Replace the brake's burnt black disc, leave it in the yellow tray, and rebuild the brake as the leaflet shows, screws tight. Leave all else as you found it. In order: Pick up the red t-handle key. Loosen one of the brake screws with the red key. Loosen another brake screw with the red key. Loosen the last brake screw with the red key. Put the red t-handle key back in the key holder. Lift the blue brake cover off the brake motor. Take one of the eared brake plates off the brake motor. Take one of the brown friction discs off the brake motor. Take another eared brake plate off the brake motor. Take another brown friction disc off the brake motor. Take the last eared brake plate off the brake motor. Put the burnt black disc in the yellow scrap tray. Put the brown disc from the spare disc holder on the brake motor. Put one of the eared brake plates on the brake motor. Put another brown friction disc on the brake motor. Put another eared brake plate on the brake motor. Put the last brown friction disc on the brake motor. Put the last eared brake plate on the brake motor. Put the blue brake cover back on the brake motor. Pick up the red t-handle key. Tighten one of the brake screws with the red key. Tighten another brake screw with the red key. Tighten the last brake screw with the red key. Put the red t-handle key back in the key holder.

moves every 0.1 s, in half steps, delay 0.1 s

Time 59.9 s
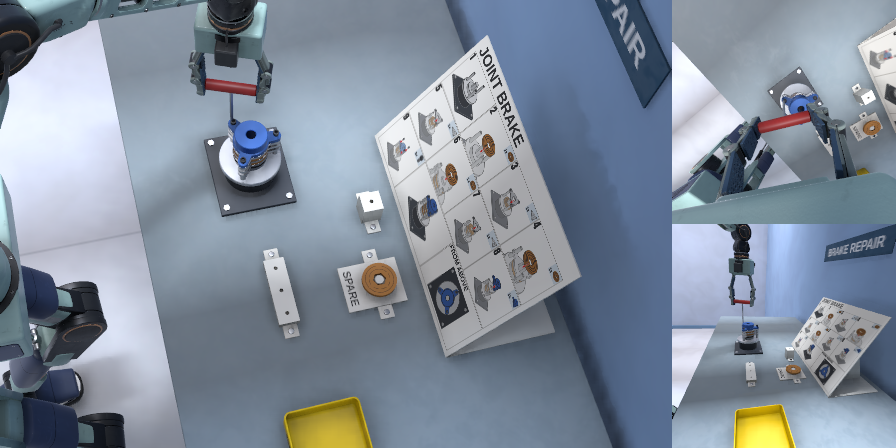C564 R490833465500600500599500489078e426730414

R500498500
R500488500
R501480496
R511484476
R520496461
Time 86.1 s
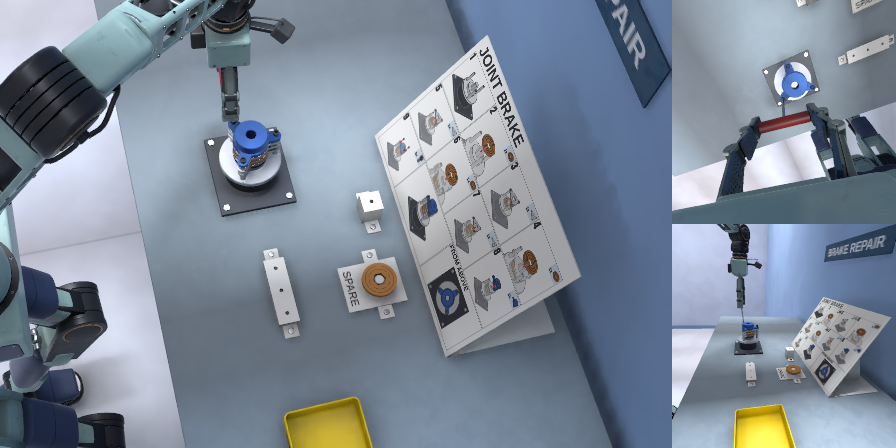C564 R488834465501600499534499406078e447736394

R503502497502400501500
R503502499502438501500
hold
hold
hold
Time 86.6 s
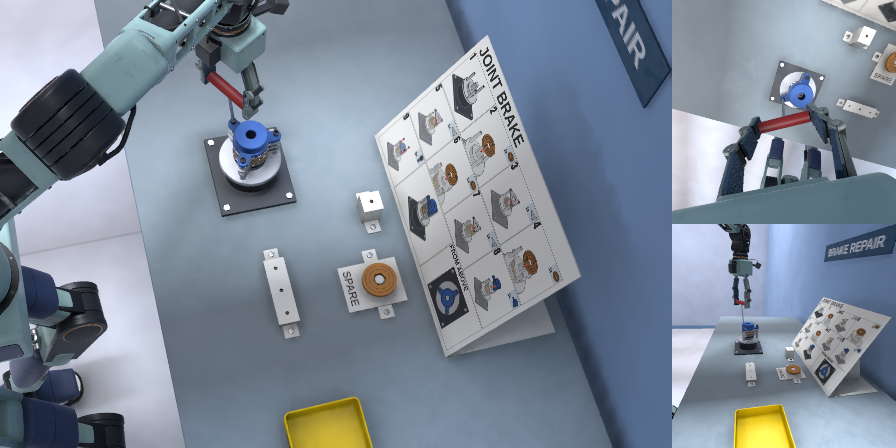C564 R489834464501600500574499432078e450738390

R499494502501500503500
R499488504501508503500
R496488505502548501500
R495494507502592501500
R497500508500610500500
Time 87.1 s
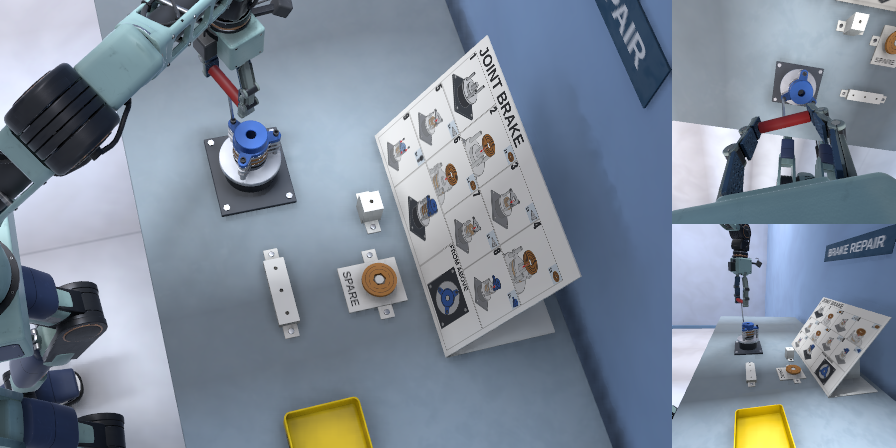C564 R488832465500600500555500416078e448737391

R499500508499612502500
R500498506499612502500
R502498507500614500500
R504500508500614500500
R504500508500614500500
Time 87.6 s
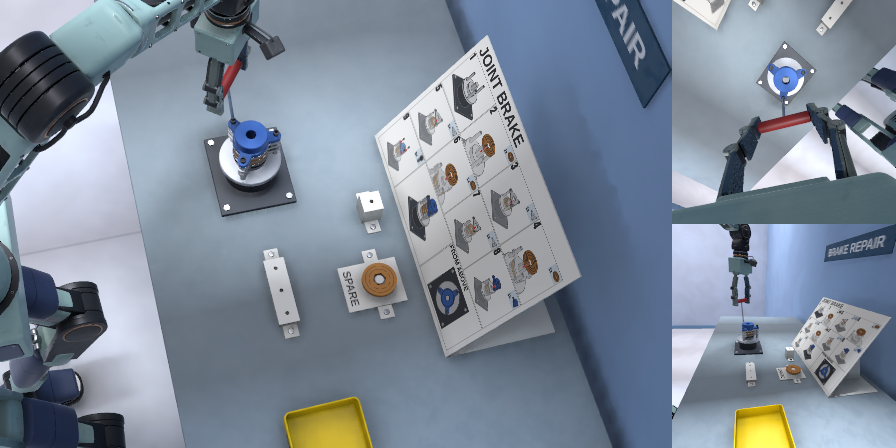C564 R488832467500600500452500412078e442733398

R507500505500610500500
R508500503499614502500
R508500503501614503500
R508498501500614500500
R507498498500614500500
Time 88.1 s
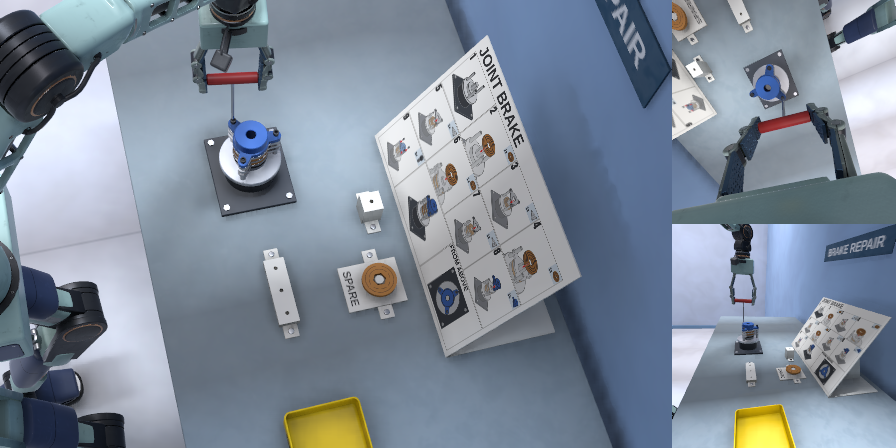C564 R490832468500600500401500511078e437732405

R508500496500612500500
R506500496500612500500
R504500495502612501500e494498506
R505500493502612501500
R505500491502614501500
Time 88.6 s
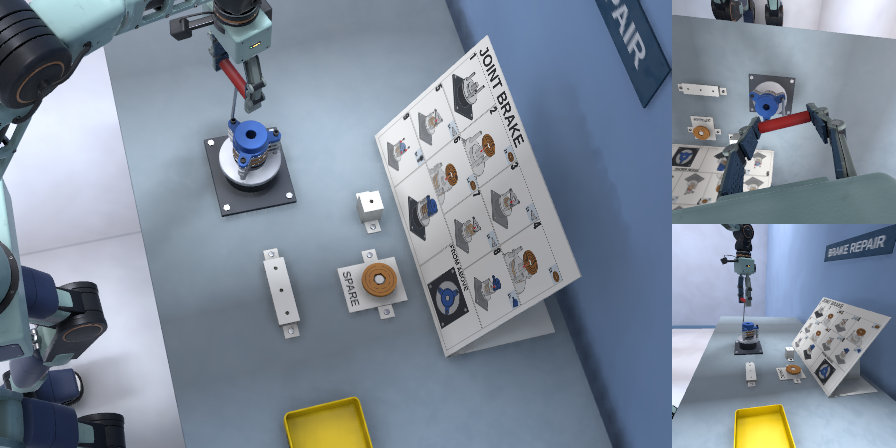C564 R492832467500600500453500588078e435732407

R500500494499610502500
R498500493499604502500
R500500494500566500500
R499498497500522500500
R500498500500504500500
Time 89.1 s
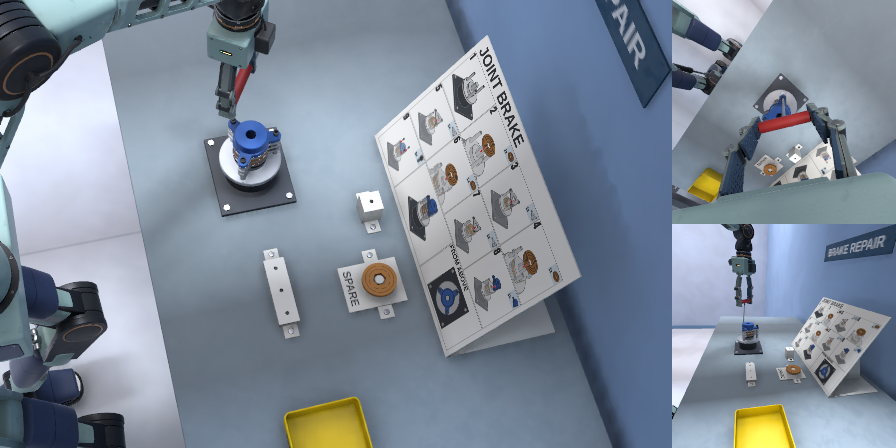C564 R492832465500600500533500594078e432731409

hold
hold
R500502500
R503502499
hold
hold
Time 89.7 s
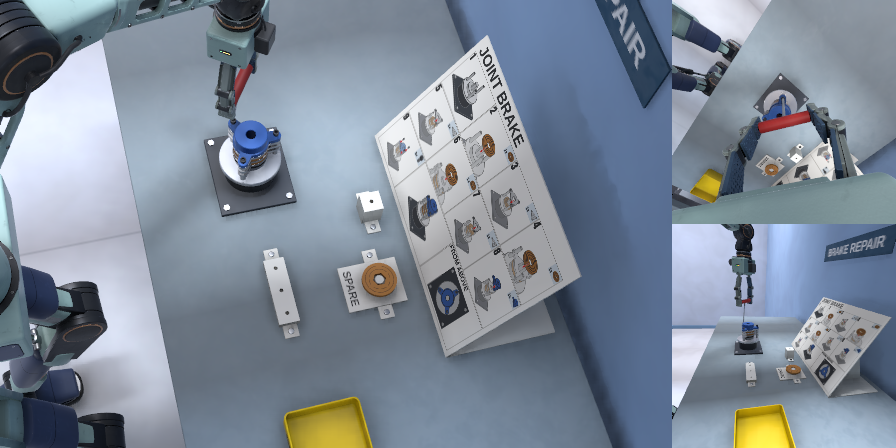C564 R492832465500600500533500594078e432731410

hold
R498502499
R498504499
R498508499
R500510500
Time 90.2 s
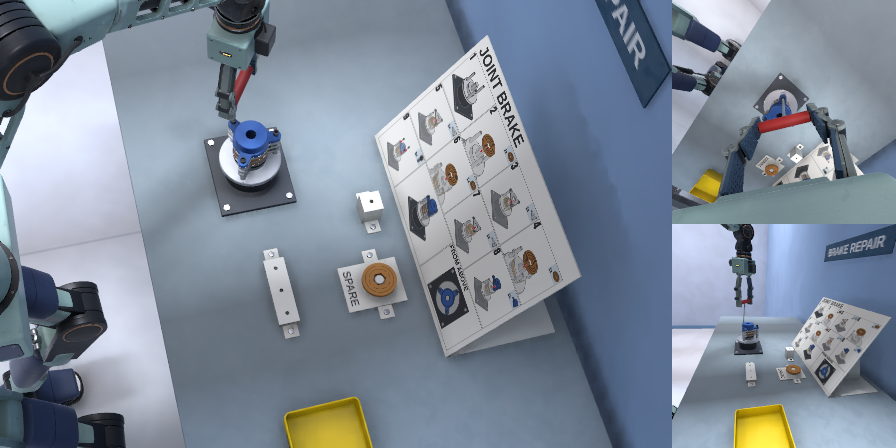C564 R492833465500600500533500594078e432731410

R500508500
hold
hold
R501502504500452500500
R499502508500402500500
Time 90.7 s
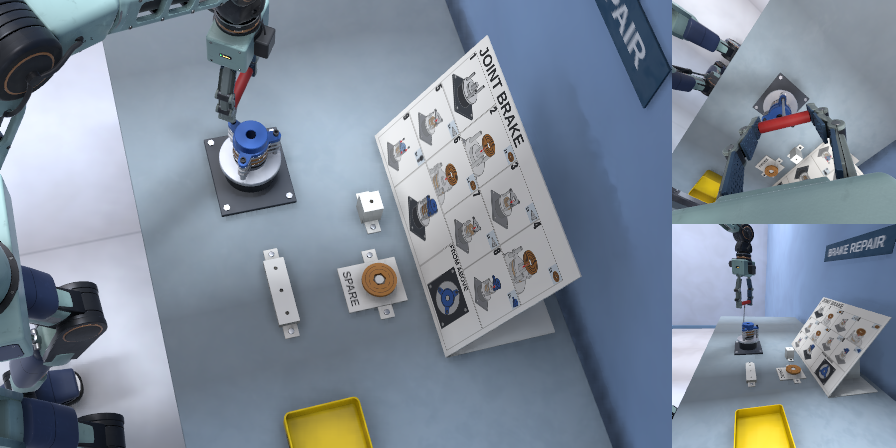C564 R492834465500600500529500596078e433731410

R499502510500384500500
R501502509501378498500
R497500508501378498500
R495500507498388499500
R497500503498432499500
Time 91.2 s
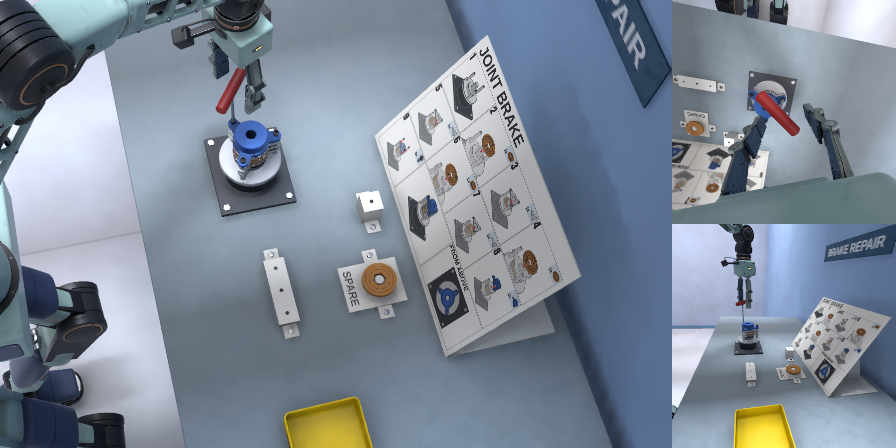C564 R491834467500600500429500570068e436732407

R500500500500478500500
hold
hold
R500500500500500500500
hold
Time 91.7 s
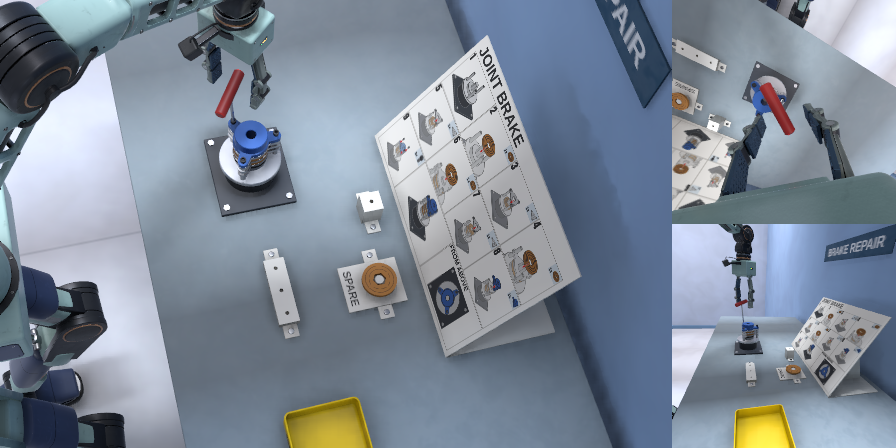C564 R491834467500600500416500555068e437732407

R500500500
R500500500500500500540
R500500500500500500540
R500500500500500500540
R500500500500500500534
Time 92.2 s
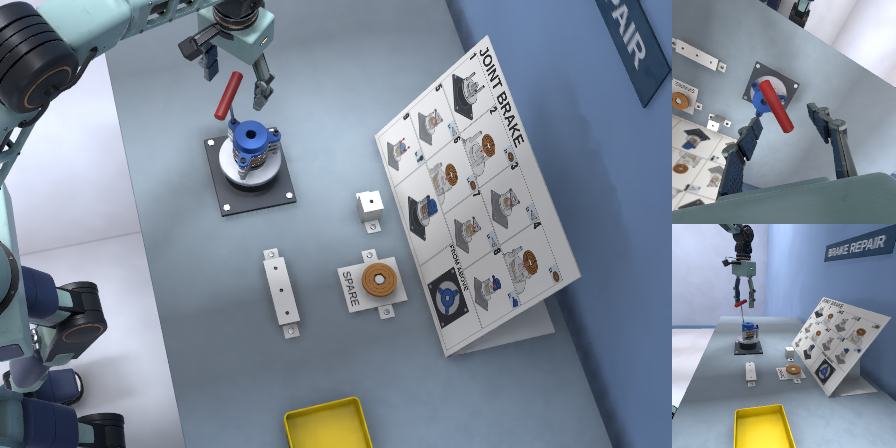C564 R491834467500600500416500555087e437732407

hold
hold
hold
hold
R499500497500504500500
R494500487500514500500
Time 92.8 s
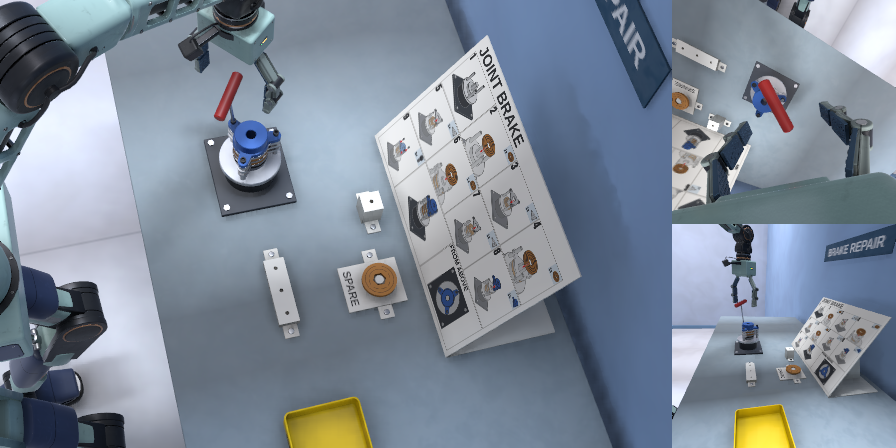C564 R491834467500600500416500555114e437732407

R490498480500530500500
R489498477500554500500
R492498480500574500500
R493500485501590503500
R495498490501596503500
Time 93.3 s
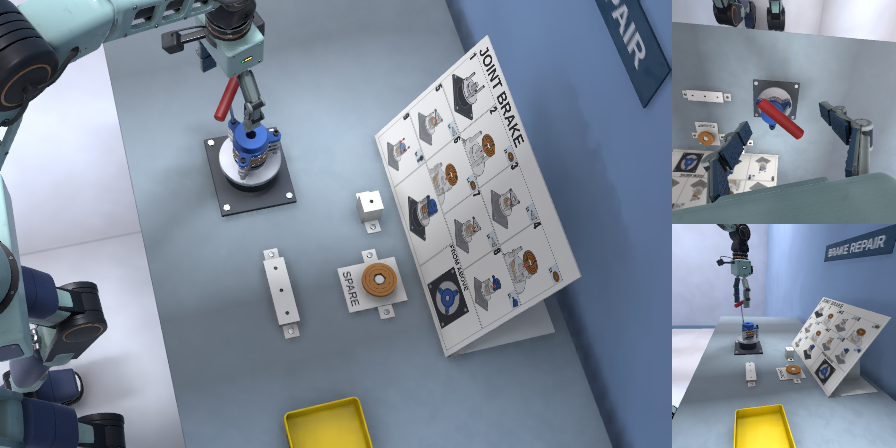C564 R489834462500600500460500592114e431729405

R498500495499596502500
R500500500500590500500
R499500502500572500500
R500500500500556500500
R501500498500528500500
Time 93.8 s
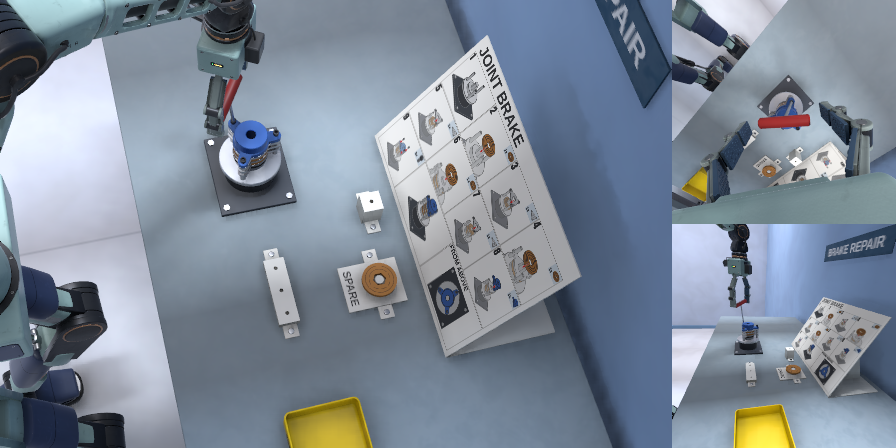C564 R488834461500600500533500594114e429729407

R500500500500508500500
hold
hold
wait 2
R502500501
hold
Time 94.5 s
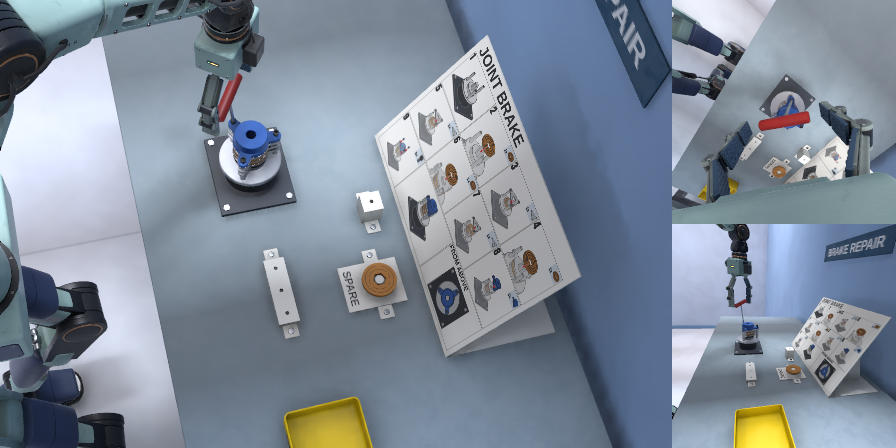C564 R489834461500600500537500593114e429729407

hold
hold
R500498500500500500469
hold
R500500500
hold
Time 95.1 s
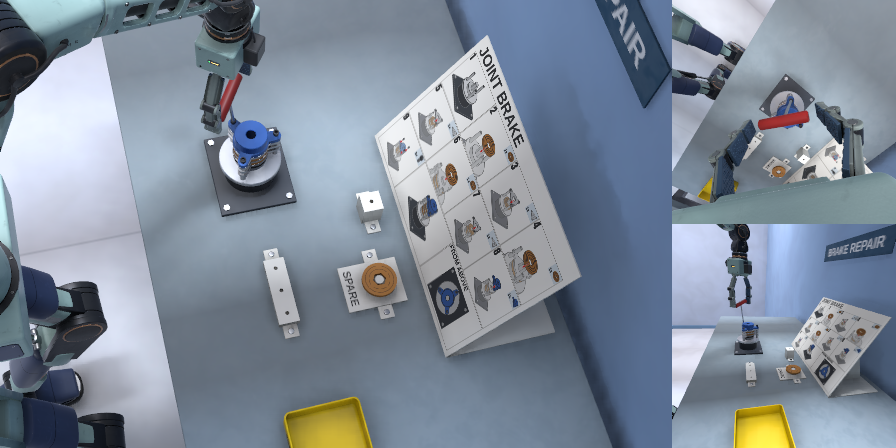C564 R489834461500600500537500593091e429729408

hold
hold
hold
R501500503
R502500507
R503500510
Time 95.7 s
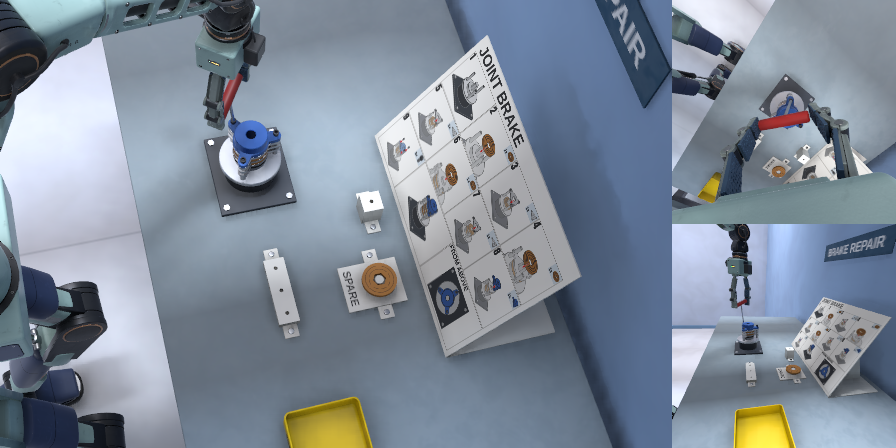C564 R489834462500600500537500593083e429729408

R505500510
R504500512
R504500512
R503500510
R502500505
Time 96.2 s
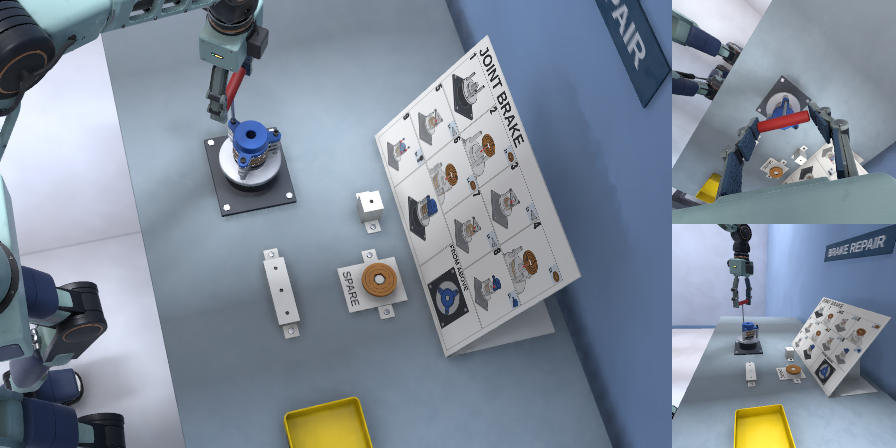C564 R490834465500600500537500593083e431730409

R501500503
hold
hold
R500500500500500500496
hold
hold
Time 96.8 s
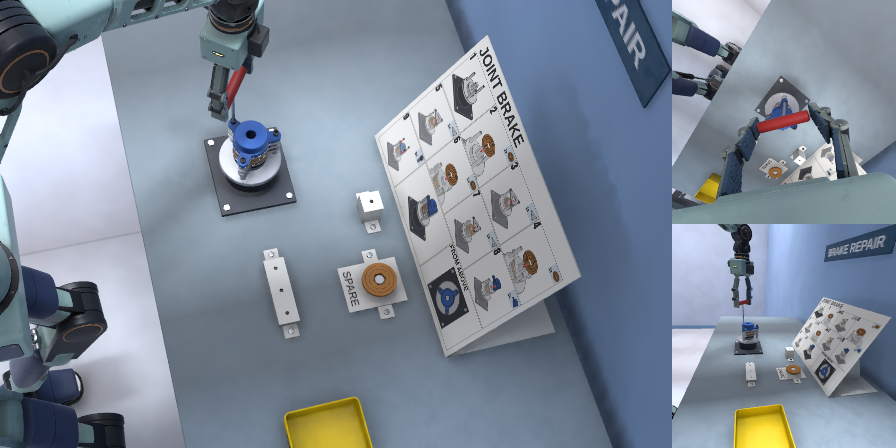C564 R490834465500600500537500593080e431730410

R502500501
hold
R501500503
hold
hold
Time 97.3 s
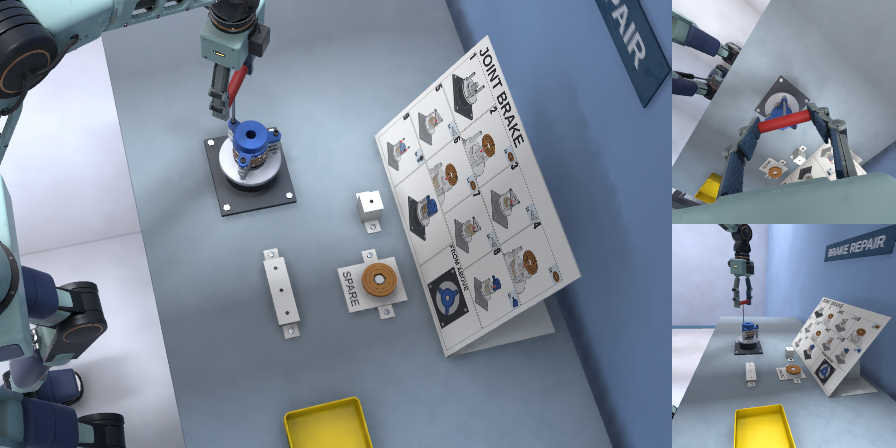C564 R490834466500600500537500593080e431731410

hold
R500500500500500500490
R500500500500500500490
R500500500500500500490
hold
hold
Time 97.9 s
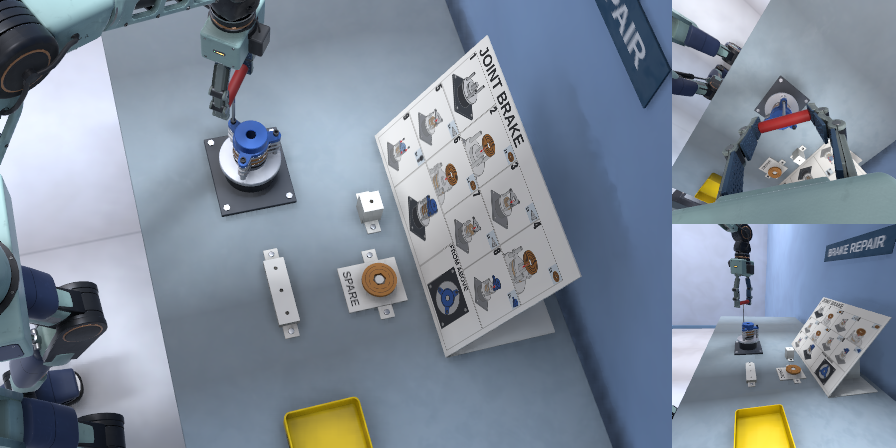C564 R490834466500600500537500593078e431731410

hold
R500502500500452500500
R500502500500412500500
R500502500500436500500
R500500500500474500490
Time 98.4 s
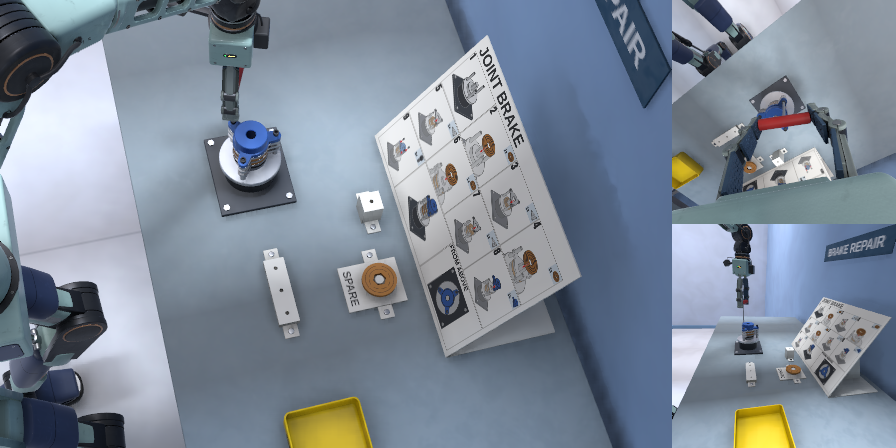C564 R490834466500600500500500600080e432731409

R500500500500492500490
R500500500500496500490
hold
hold
R500500500500498500510
R500500500500498500505
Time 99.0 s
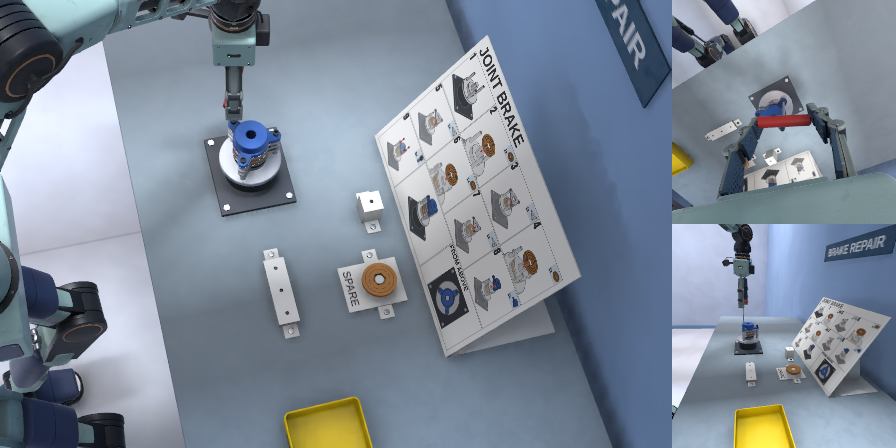C564 R490834466500600500495500600078e433731409

hold
hold
R500500500500506500500
R500500500500518500500
R500500500500526500500
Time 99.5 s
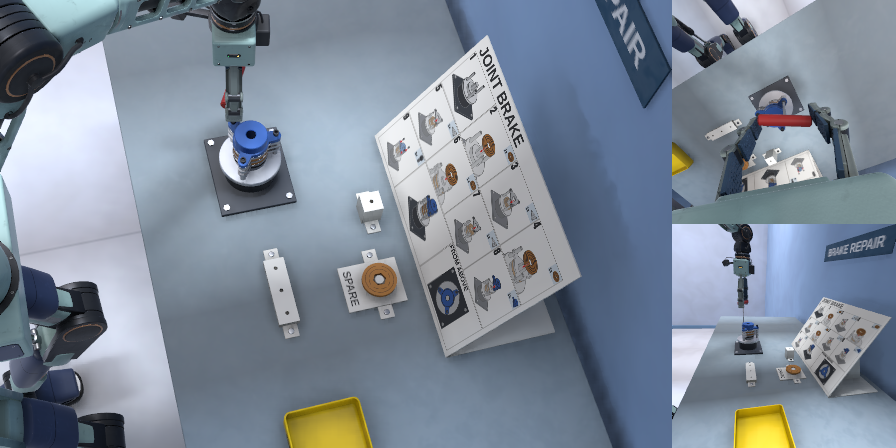C564 R490834466500600500498500600083e433731409

R500500500500528500500
R500500500500522500500
R500500500500510500500
hold
hold
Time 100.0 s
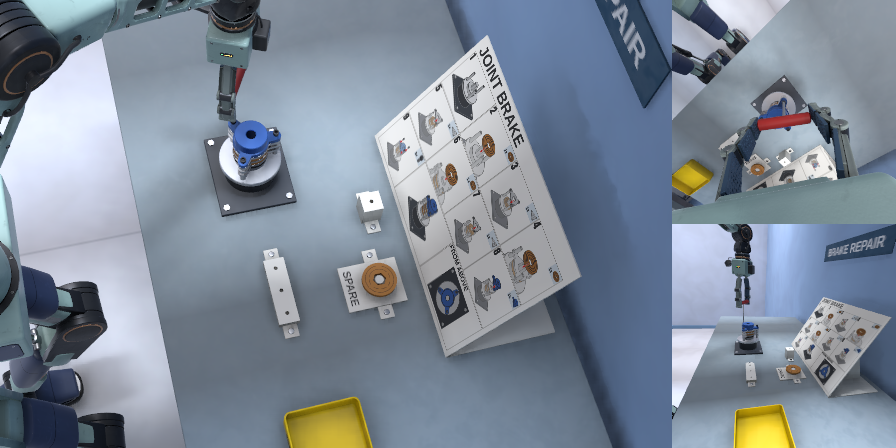C564 R490834466500600500516500599083e432731410

R498500499500512500500
R497500501500522500500
R497500501500516500500
R500500500
hold
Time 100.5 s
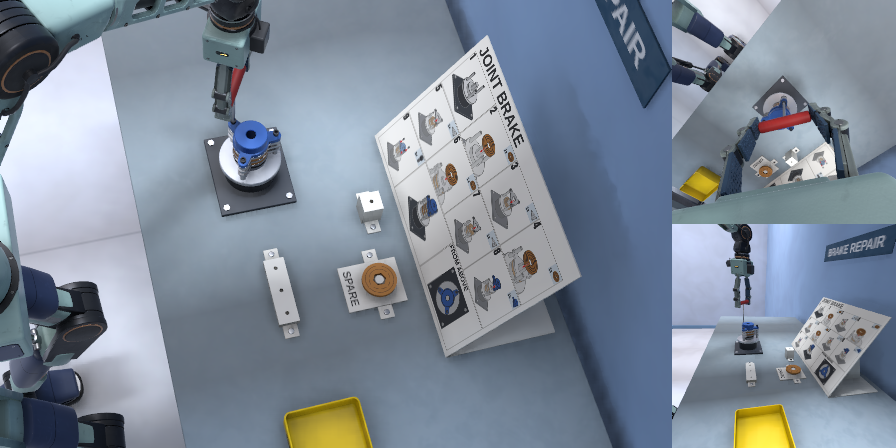C564 R490834466500600500526500596083e432731410

hold
R500500500500500500484
hold
hold
hold
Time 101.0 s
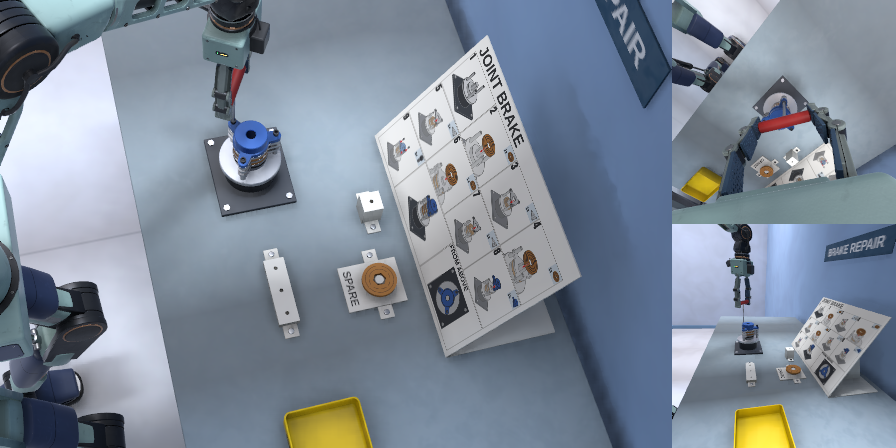C564 R490834466500600500526500596078e432731410

hold
hold
R500502500500538500500
R500502500500578500500
R500502500500590500500
R500502500502592501500
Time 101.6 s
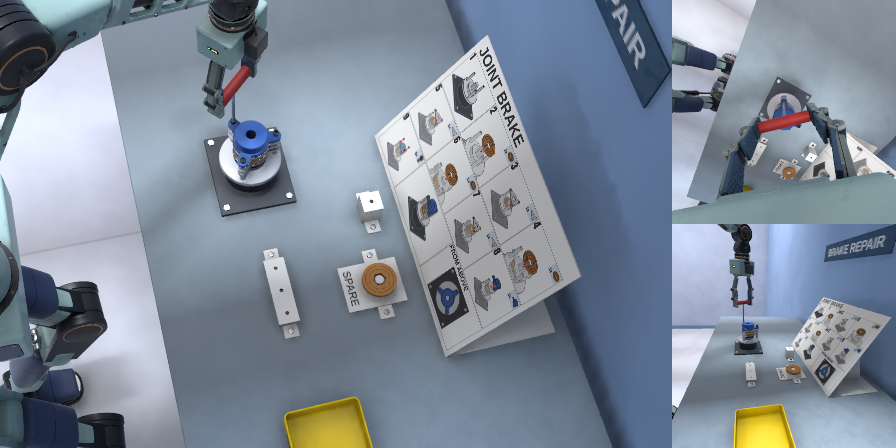C564 R490834466500600500567500575078e430731411

R500502500502592501500
R500502500500586500500
R500502500499552502500
hold
R500502500500502500500
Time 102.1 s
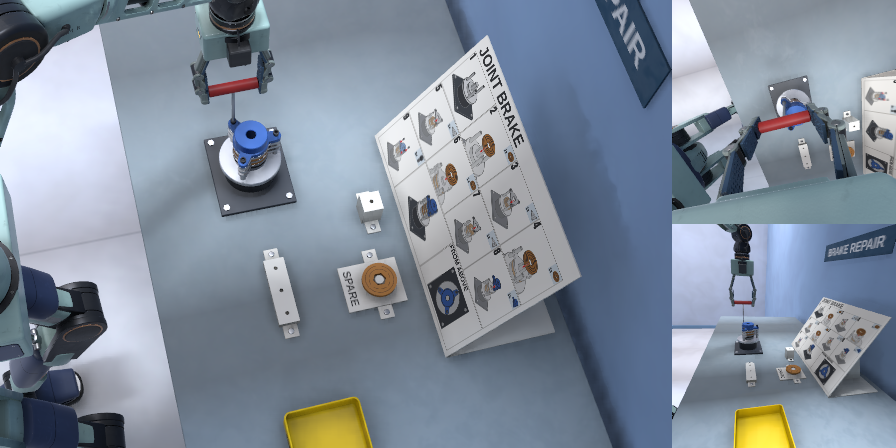C564 R490834466500600500597500525078e429730413

hold
hold
R500502500500450500500
R500502500500400500500
R500502500498380499500
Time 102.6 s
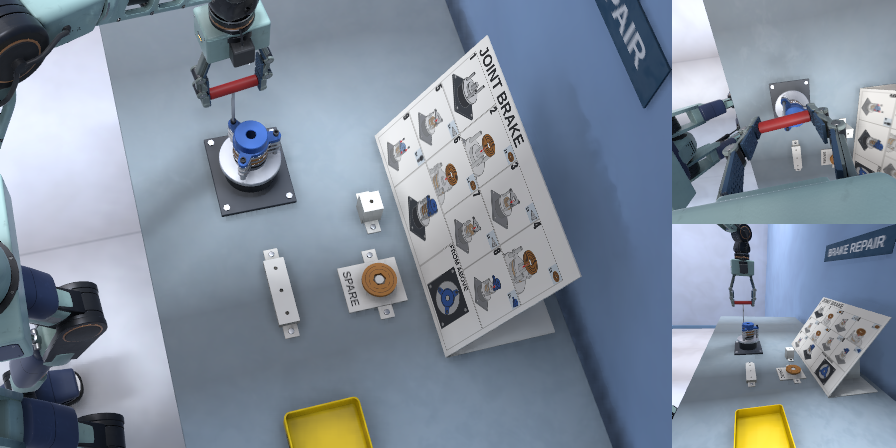C564 R490834466500600500588500548078e429730413

R500502500498380499500
R500502500500380500500e517502483
R500502500500390500500
R500502500500430500500
hold
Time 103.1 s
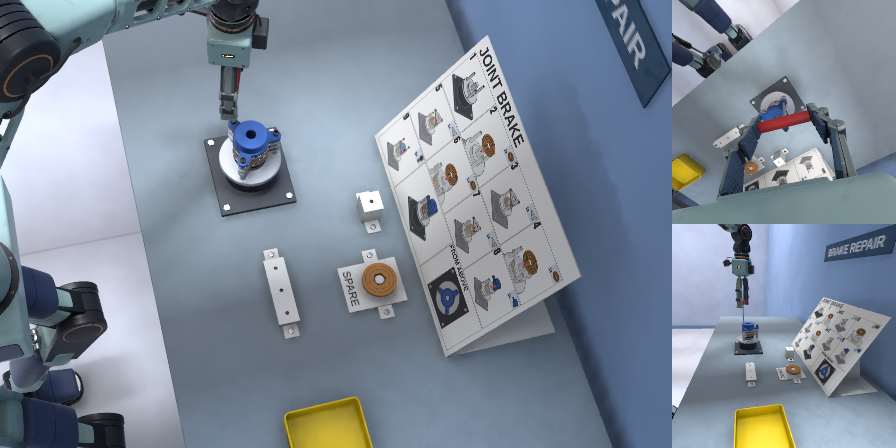C564 R490834466500600500501500600078e432731409

R500502500500496500500
hold
hold
R500502500500452500500
R500502500498412499500
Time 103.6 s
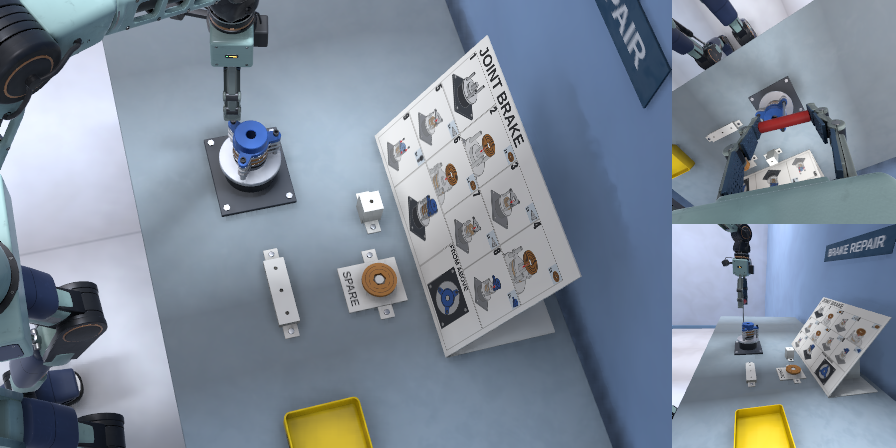C564 R490834466500600500492500600078e432731408

R500502500500436500500
R500502500500478500500
hold
hold
R502500501500506500500
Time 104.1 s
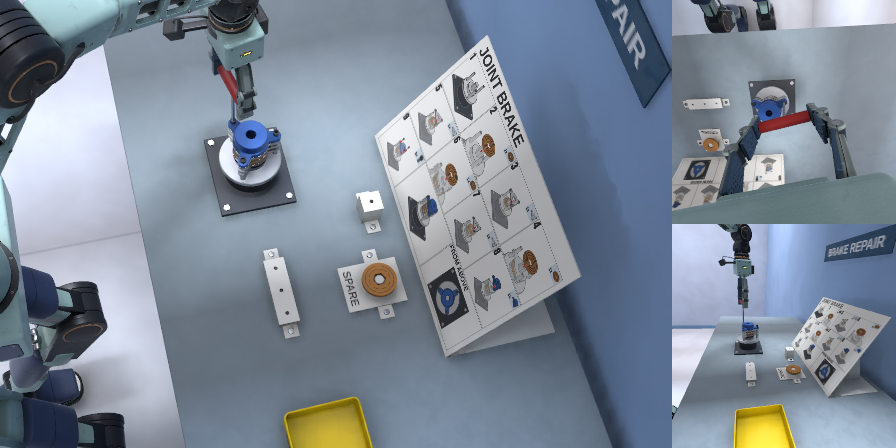C564 R490834465500600500455500589078e433731407

R502496501500512500500
R500486500
R501476498500508500500
R502472494500534500500
R504472489499566502500
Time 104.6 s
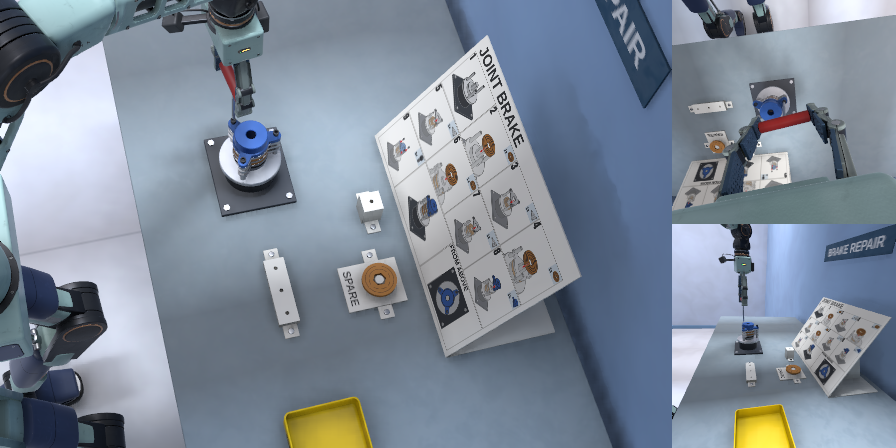C564 R490830465500600500464500593078e432730407

R506472477501586503500
R510474465502598501500
R511480457500606500500
R512486453499612502500
R514496456499612502500
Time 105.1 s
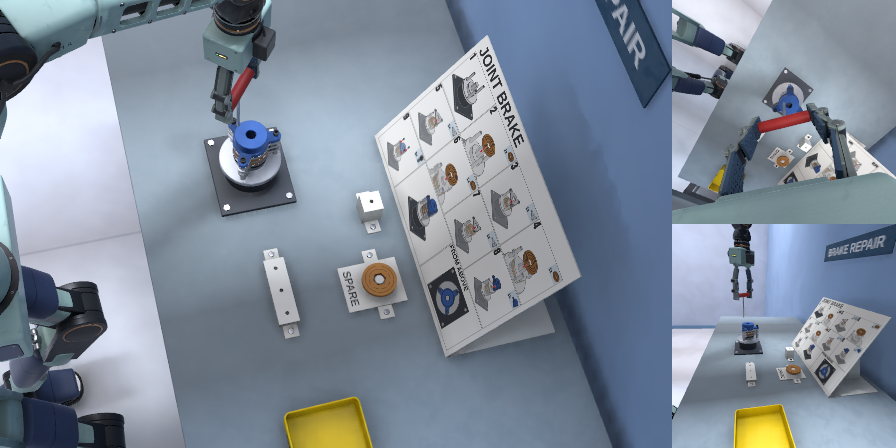C564 R492824457500600500550500587078e427728405

R513508458500614500500
R509522469500610500500
R505528479500604500500
R504528489500594500500
R501522496500576500500
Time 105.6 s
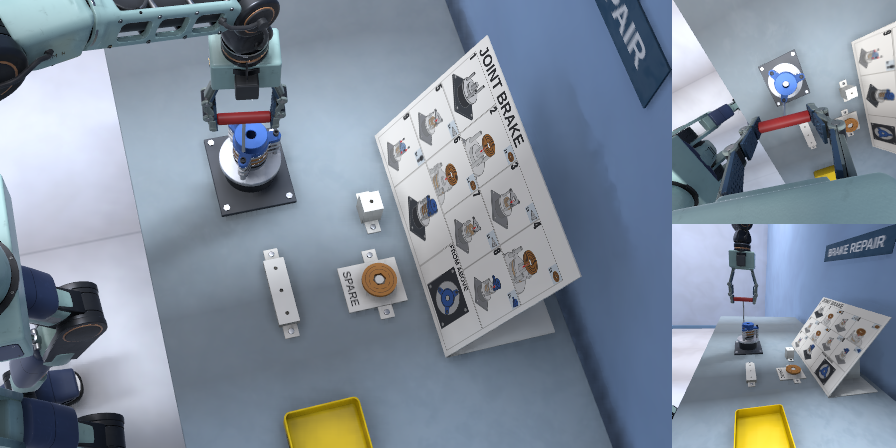C564 R495829448500600500600500493078e425727405

R500518500500544500500
R500516500500516500500
R500510500
hold
hold
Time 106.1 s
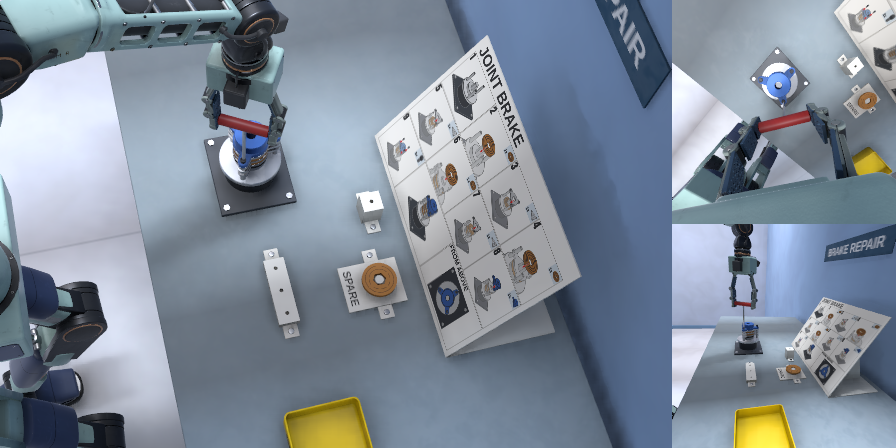C564 R495832448500600500596500474078e426728406

R499502502
R499504504
hold
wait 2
R500502500
R500504500
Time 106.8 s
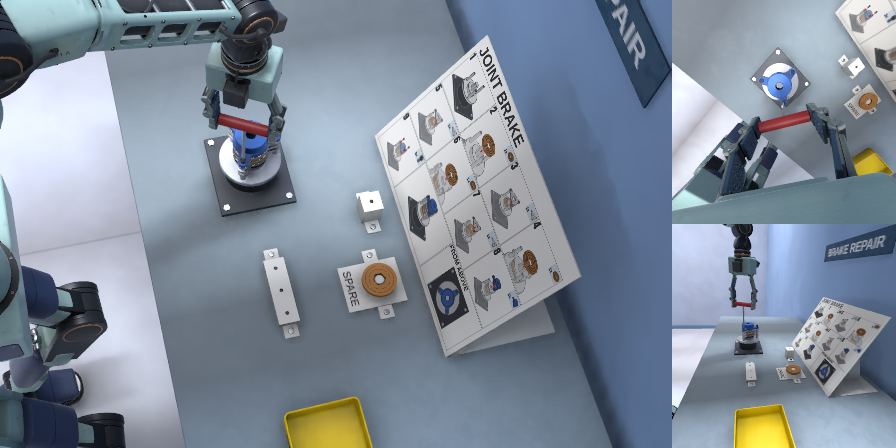C564 R495833448500600500597500474078e426728406

R500510500
R501512498
R500508500
R500502500
hold
hold
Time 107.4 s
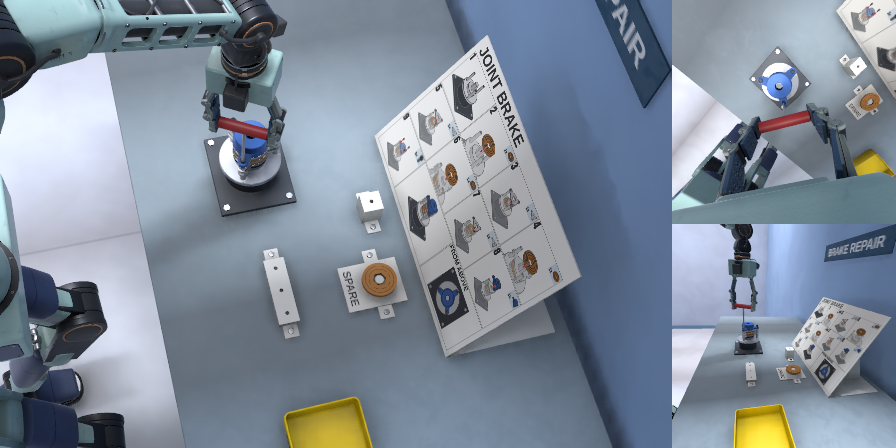C564 R495835448500600500597500474078e427728407

R500502500500456500500
R500502500500408500500
R500502500498392499500
R500502500498392499500
R500502500500390500500
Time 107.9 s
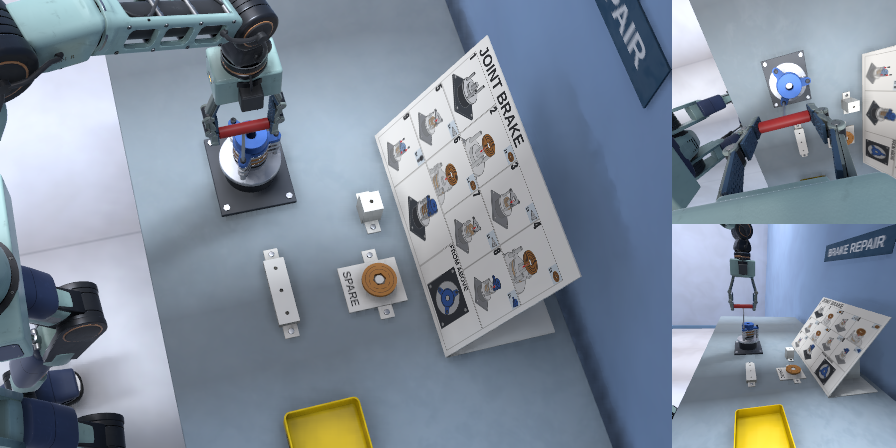C564 R495835448500600500593500537078e428728406

R500502500500392500500
R500502500500390500500e510502484
R502502501499390497500
R502502501500390500500
R502502501500390500500
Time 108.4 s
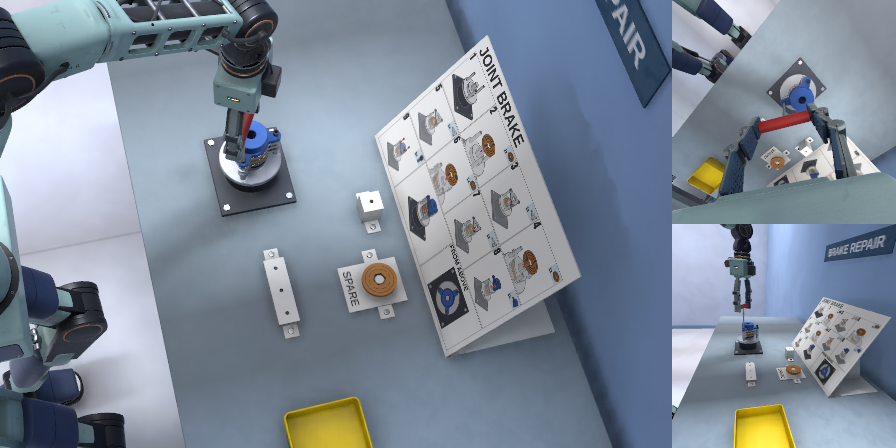C564 R495835448500600500515500599078e430728402

R502502501501392498500
R500502500501392498500
R500502500501390498500
R502502501500392500500
R502502501500390500500
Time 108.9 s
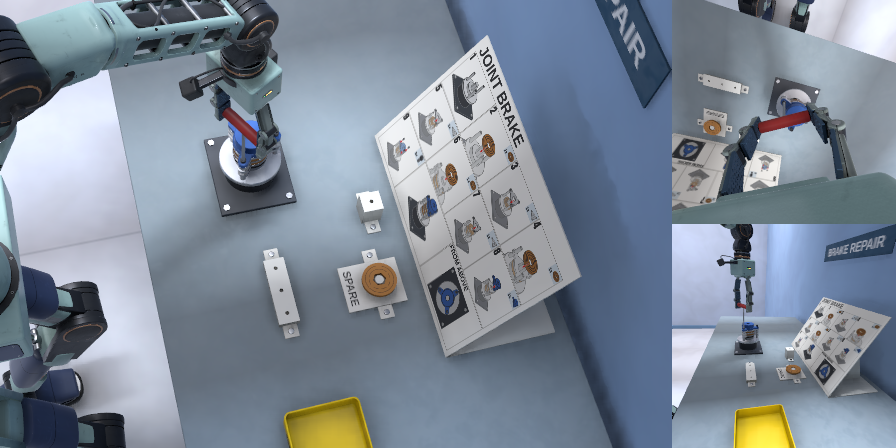C564 R495835448500600500416500554078e432729399

R502502501501392498500
R500502500501392498500
R500502500501392498500
R502502501500392500500
R502500501500390500500e517504481
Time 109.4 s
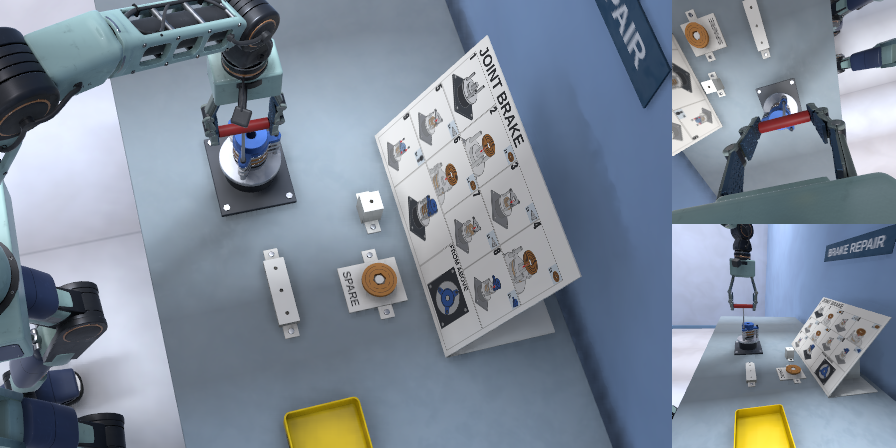C564 R495835448500600500406500465078e434729396

R502502501501390498500
R500502500501392498500
R502502501501390498500
R502500501501390498500
R502500501501392498500
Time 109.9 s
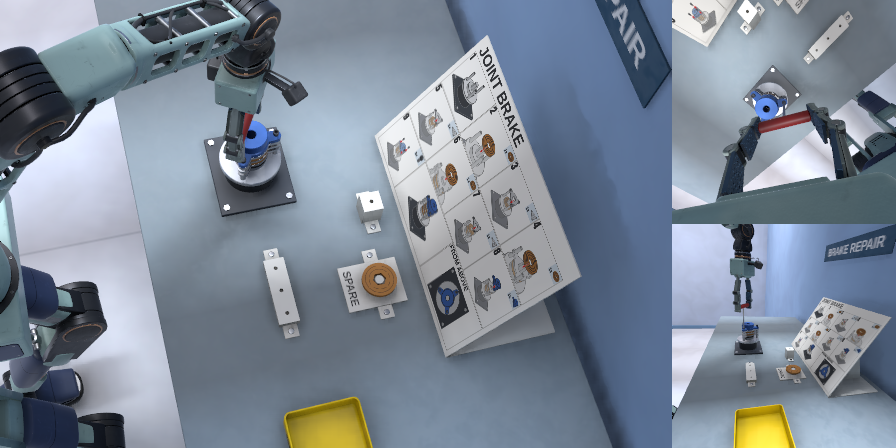C564 R495835448499600500482500402078e438731391

R502500501501398498500
R502500501501436498500
hold
R500500500500496500500
hold
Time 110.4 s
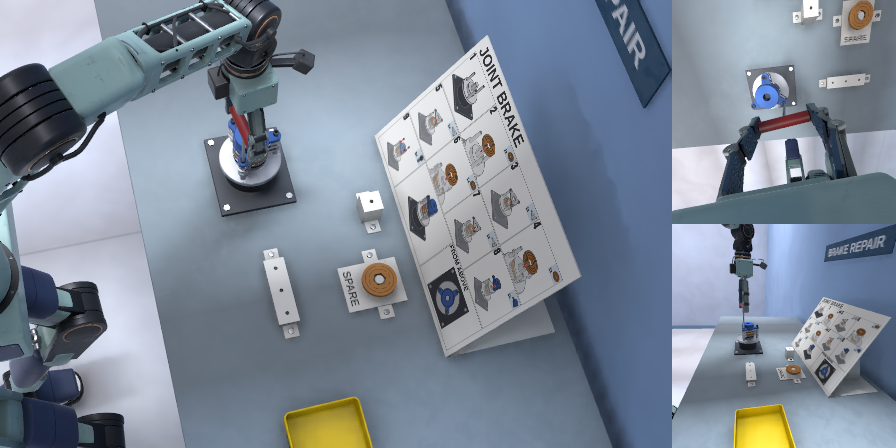C564 R495835448500600500540500408078e441732388

hold
R500494500
R500486500501510498500
R500488500500550500500
R498496499500592500500
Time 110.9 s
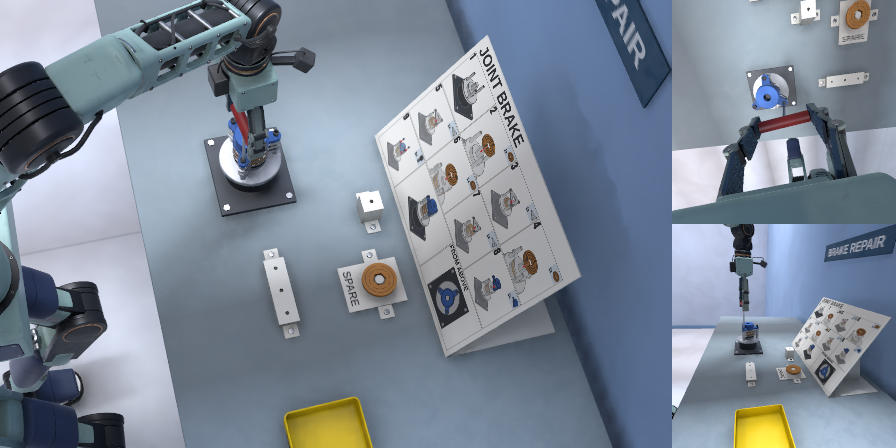C564 R495833448500600500533500406078e440732388

R500500500500614500500
R499500497500618500500
R499500497501614503500
R498500499501616503500
R500498500500618500500
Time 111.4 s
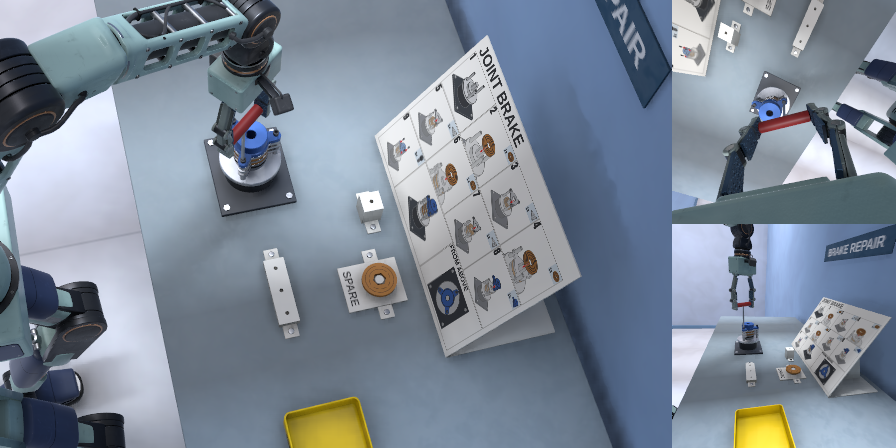C564 R495833448500600500426500433078e435729394

R499498502500618500500
R497500501500614500500
R500500500499616502500
R500500500501616503500
R500500500502616501500
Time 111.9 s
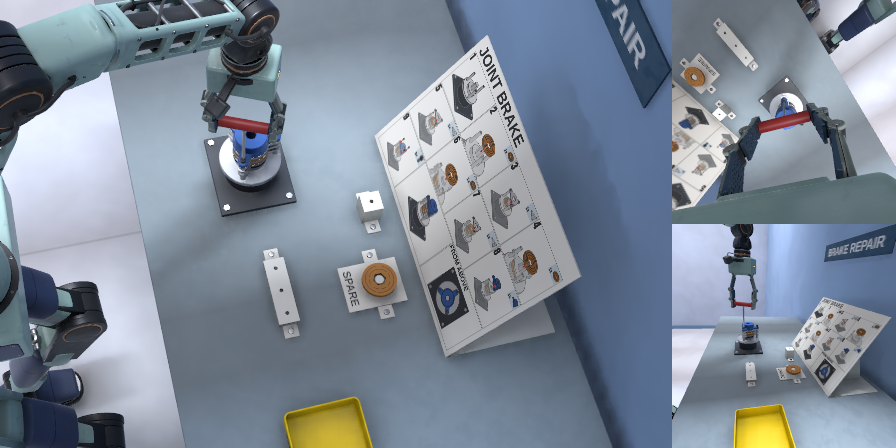C564 R495833448500600500407500537078e432728398

R497500501500616500500
R497498501500618500500
R500500500500616500500
R500500500502616501500e499500504
R501500503502618501500
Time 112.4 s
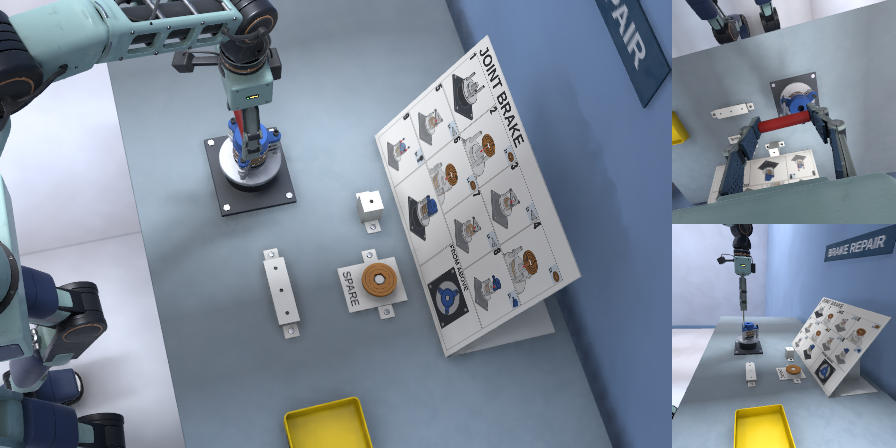C564 R495833448500600500481500598078e429728401

R502498501502618501500
R499498502502616501500
R500500500500618500500
R500500500499616502500
R500500500502616501500
